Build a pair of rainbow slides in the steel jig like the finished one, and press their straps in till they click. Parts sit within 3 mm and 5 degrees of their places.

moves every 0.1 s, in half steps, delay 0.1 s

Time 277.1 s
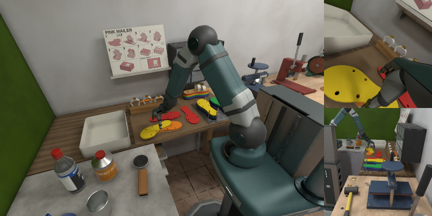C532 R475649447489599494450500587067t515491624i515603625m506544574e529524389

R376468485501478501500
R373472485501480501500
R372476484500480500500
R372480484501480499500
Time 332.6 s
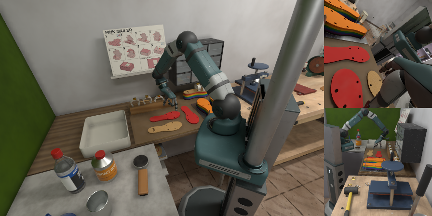C532 R503641479490599490569500427069t515490623i515604624m506543574e524533444

R500498498 B510499490
R501498496
hold
hold
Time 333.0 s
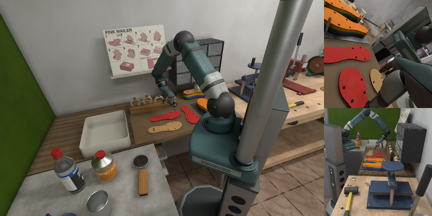C532 R503641481490599491568500427069t515490623i515604624m506543574e523533446

hold
hold
hold
hold
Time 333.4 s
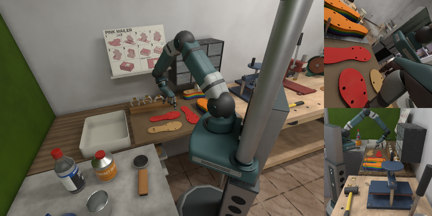C532 R503641481490599491568500426069t515490623i515604624m506543574e523533446

hold
hold
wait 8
R504524501500502498500
R508552501503506496500
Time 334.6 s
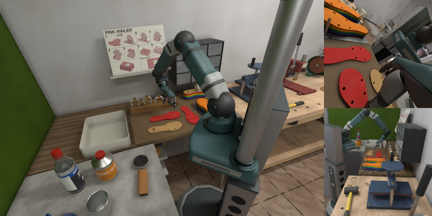C532 R503642481490599491567500426069t515490623i515604624m506543574e523534447

R509578504505510497500
R511586504505512495500
R508574503
R504552503
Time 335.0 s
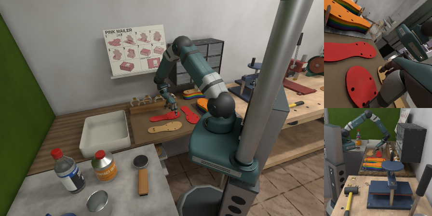C532 R505658482493600494562499422069t515490623i515604624m506543574e520543453

R500530500
R500516498
hold
hold
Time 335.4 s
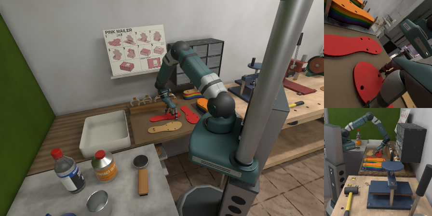C532 R505664482493600494562500421070t515489623i515604624m506543574e519545454

Rt501501500
Rt501516501i500484501
hold
Rt500516501i500484501
Rt500503501i500496501
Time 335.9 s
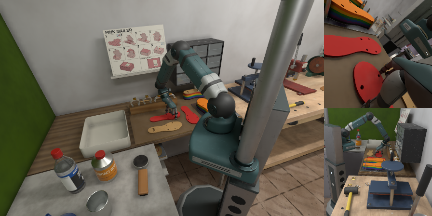C532 R505663482492600494562500421058t515497624i514597624m506543574e519545454

Rt500506501i501492502m500500499
Rt500511501i501488502m500500497
Rt500514501i501486502
Rm500500497
Rm500500497
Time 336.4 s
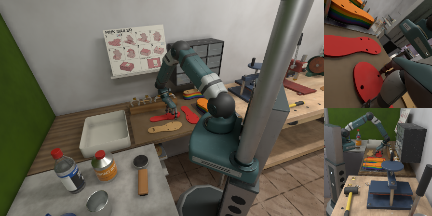C532 R505663482493600494562500421057t515497624i515596625m506543571e519545454

Rt501513501m500500497
hold
Rm500500497
hold
R500498500m500500497
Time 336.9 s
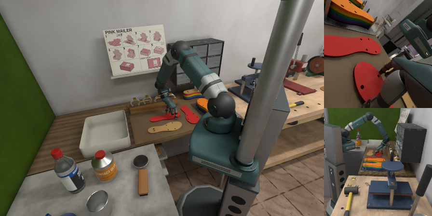C532 R505663482493600494562500421056t515498624i515596625m506544567e519545454

R500480500
R500460500m500501497
R502442500
R521438506502494513500
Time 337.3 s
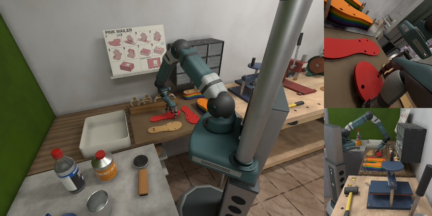C532 R505658482493600494562500421055t515499624i515593626m506544564e521540451

R556438514505482531500
R590440518510470546500
R610444522517464552500
R614450524524462547500
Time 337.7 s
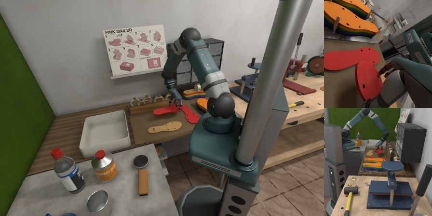C532 R518644485468595497571521432053t515500624i515592626m506545563e539524443

R612452524530460540500
R610454523535458531500
R609456525539458521500
R607456527541456511500
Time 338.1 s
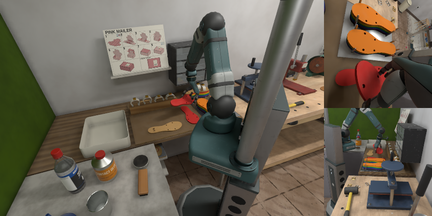C532 R543634491444583503577553464052t515501624i515592626m506545563e555514429

R607458527542454503500t500511501
R611460528544450494500
R612460530543450485500
R614462530541448475500
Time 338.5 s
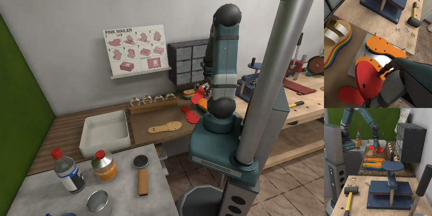C532 R566625497442581508581558510051t515502625i515592626m506545563e562510418

R615468528540448467500
R611474528538452458500
R605484527537456454500
R587494524530464455500
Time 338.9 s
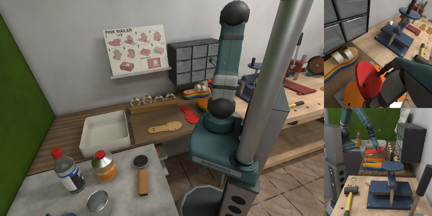C532 R589619503460591514580528553050t515503625i515592626m506545563e565509414

R566504520523476463500
R541506511517486475500
hold
R506502501
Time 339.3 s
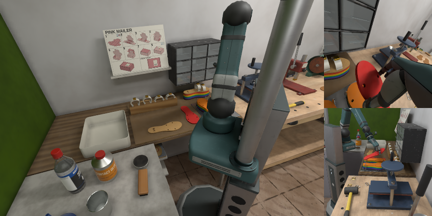C532 R602619507479595523574500567050t515503625i515591626m506545563e567509415

hold
hold
R500498500
R498500500
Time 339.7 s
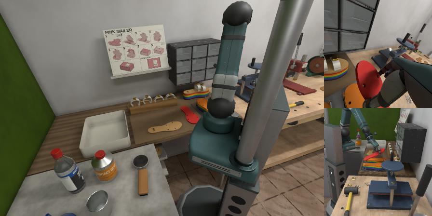C532 R602619507479595523574500567050t515503625i515591626m506545563e567509415

R496506499498498500500
R496514499498496498500
R494520501498494498500
R492524501498494498500
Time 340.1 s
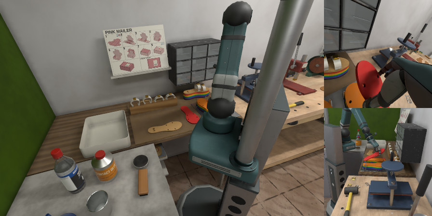C532 R602621507480595522573500569049t515503625i515591626m506545563e568510417

R494526499
R498528500
R500534500
R500540500
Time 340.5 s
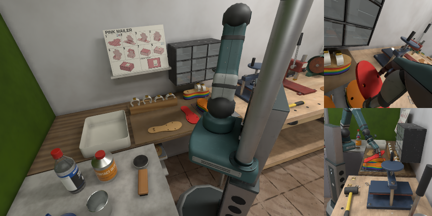C532 R601627507480596521571500570049t515503625i515591626m506545563e569512421

R501544504503506505500
R501546508507510507500
R498554510507510505500
R497560508505506505500
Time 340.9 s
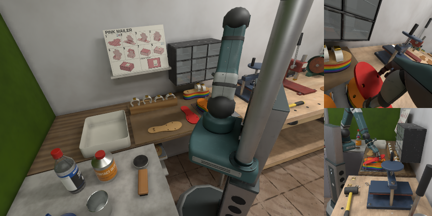C532 R601637508478594525574500567049t515503625i515591626m506545563e573516430

R497560506504504503500
R499554504
R500538502
R500518500t501506500i500493500
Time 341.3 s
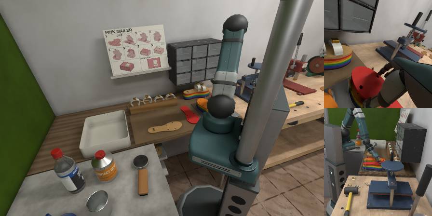C532 R600649509477593527576500565049t515503625i515591626m506545563e577522439

R498506498t500502500i500498500
Rt500499500i500501500
Rt499497500i500503500
R500502500t499495500i500505500
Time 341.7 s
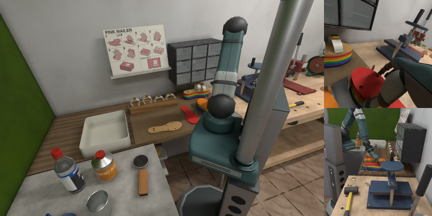C532 R600650509477593527576500565053t516501625i515593626m506545563e577523439

Rt499488498i500512498m500499505
Rt500488498i500513497m500498507
Rt500492499i500511497m500499507
Ri500502500m500500506
Ri500498501m500501504
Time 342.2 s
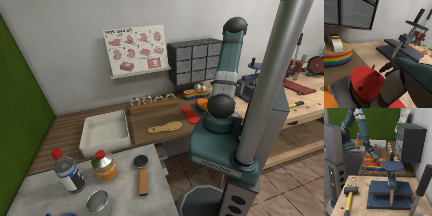C532 R600650509477593527576500565072t515489623i515607623m506543570e577523440

hold
Rm500500501
Rm500500501
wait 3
R500482500
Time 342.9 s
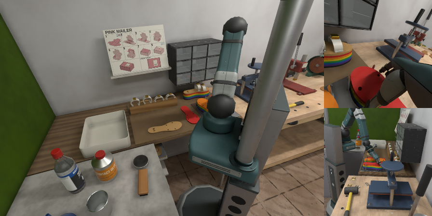C532 R600650509477593527576500565070t515489623i515604624m506544574e577523439

R494464499499504504500
R468456496496518524500
R436456495490534543500
R413462497484544554500
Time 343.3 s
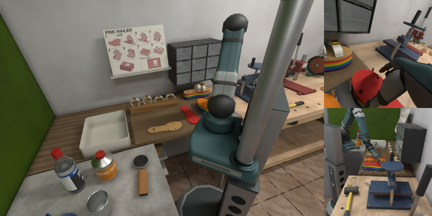C532 R595643509469591528581510558070t515489623i515604624m506544574e572517432

R403472497480552555500
R397482498474556552500
R389488499469560547500
R382496503464562540500
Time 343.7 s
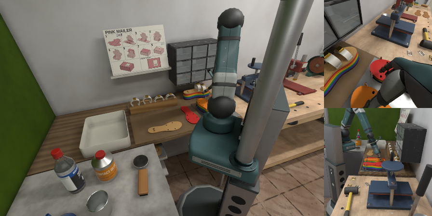C532 R574637508447579532585549520070t515489623i515604624m506544574e564514429

R377506507460564531500
R376514511458562521500
R381520516459558511500
R400522517467548502500
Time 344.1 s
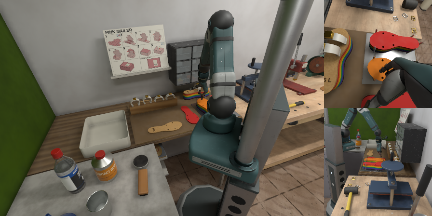C532 R550638510447577535570563466070t515489623i515604624m506544574e554518437

R424518517476536498500
R459510511488520498500
R487504504
hold
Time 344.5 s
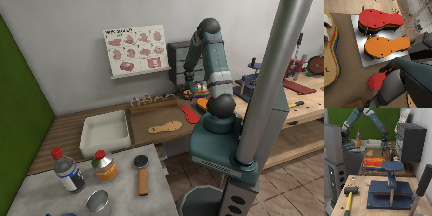C532 R536642513456583535560556443070t515489623i515604624m506544574e549522443

hold
B499500501
B494500506
B483500516
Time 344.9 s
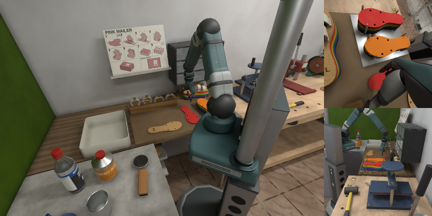C532 R536642512456583534561556444070t515489623i515604624m506544574e549522442

B470499525
R503498497 B458499529
B448499536
B441499545
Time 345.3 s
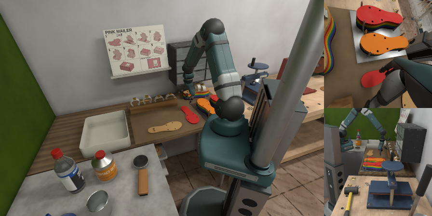C532 R535642502452583529567556451070t515489623i515604624m506544574e558522433

B437499552
R501500498 B436499556
B437499557
B440499556
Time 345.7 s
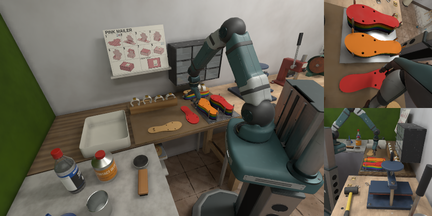C532 R541642484448583521574556462070t515489623i515604624m506544574e575522419

B446499552
B455500545
B465500535
B477501524
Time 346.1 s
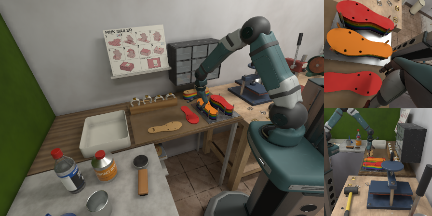C532 R548642470445583513578556473070t515489623i515604624m506544574e589522412

R499500502 B489501513
hold
hold
hold
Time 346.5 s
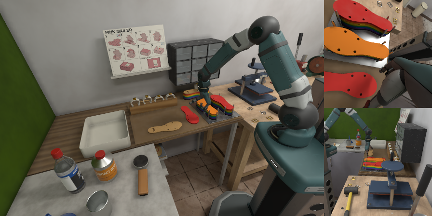C532 R549642467445583512579556476070t515489623i515604624m506544574e591522410

R502500501
hold
hold
hold
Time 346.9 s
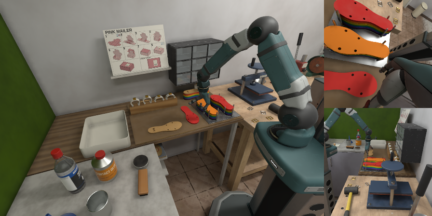C532 R549642467445583512579556476070t515489623i515604624m506544574e591522411

hold
R496506505490498493500 B500500500
R492516511479498487500
R486526519470498480500
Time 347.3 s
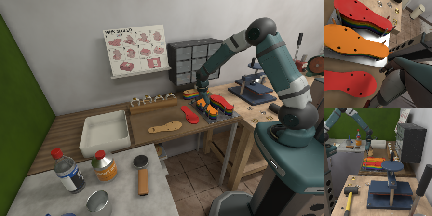C532 R548643468449586505582550473070t515489623i515604624m506544574e588526414

R486530522465496477500
R485532524461496476500
R485532524461496476500
R485534524461496476500
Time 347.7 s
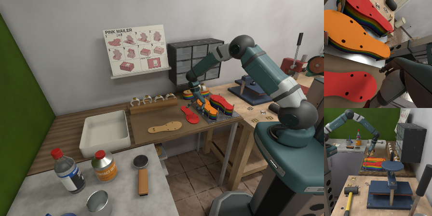C532 R546650472465591479590526464070t515489623i515604624m506544574e579545428

R485536524461496476500
R487538521464496478500
R491542516470498483500
R497542508484498491500
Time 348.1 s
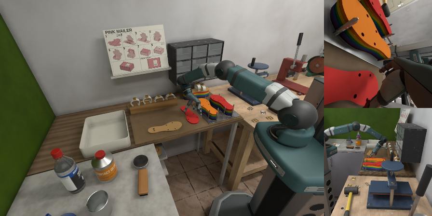C532 R543658475480587454593502463070t515489623i515604624m506544574e572576438

R500540503
R502528501
R502518501t500504501i500495501
R500510500500500500500t500511501i500489501
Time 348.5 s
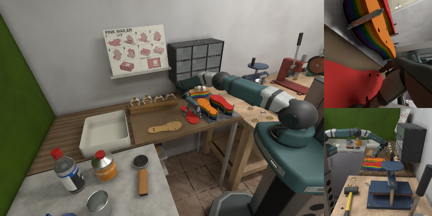C532 R543664475481586452593500463069t514489623i515604624m506544574e572583439

R500504500t500514501i500485501
Rt502514500i501484501
Rt502504501i501494502
Rt503506502i502491503m500500498
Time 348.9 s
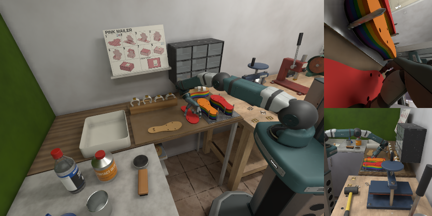C532 R543664475481586452593500463061t513495624i513599624m506544574e572584439

Rt503510502i502487503m500500497
Rt502512502i502486502m500500497
Rm500500497
Rt502512502m500500497
Rm500500497
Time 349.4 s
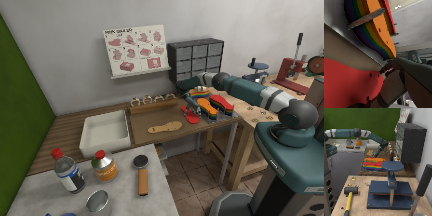C532 R543664475481586452593500463061t513495624i514598625m506544569e572584439

hold
Rt502512502m500500497
R500502500
R500486500m500500497
R499466502
R502444501500498503500m500501498
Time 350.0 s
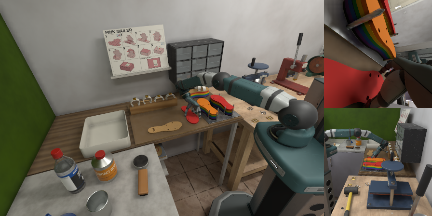C532 R543662475481586452593500463059t515496625i515596625m506544565e572581439

R504432505501494508500
R513434517502480531500
R522442531504464552500
R529450538508452560500
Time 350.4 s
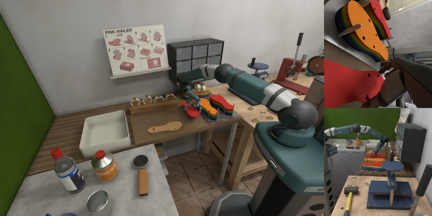C532 R545648478473583451595515473058t515497625i515596625m506545564e577564438

R529458541514448559500
R527464542517444555500
R525466541522440548500
R523470539525436543500
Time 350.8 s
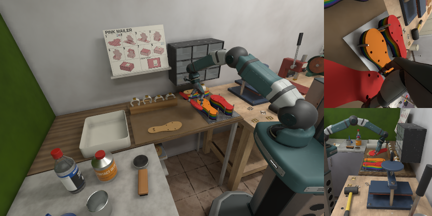C532 R551639487461573445583554513057t515498625i515595626m506545564e587548435

R522472538527434537500t499510501m500500499
R522476538529432531500
R522478538533432526500
R522482538536430522500
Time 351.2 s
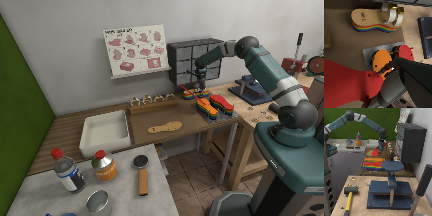C532 R556634495469575442548565559056t515499625i515595626m506545563e594539431

R523484537538430516500
R523488537539430508500
R523490537540432502500
R522494534543432499500
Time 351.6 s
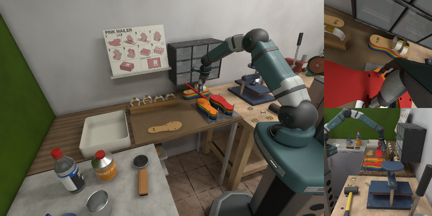C532 R562631505492590457498543590055t514499625i515594626m506545563e598532427

R524498532545434493500
R525502533547434487500
R525506533547436483500
R525510533548440478500
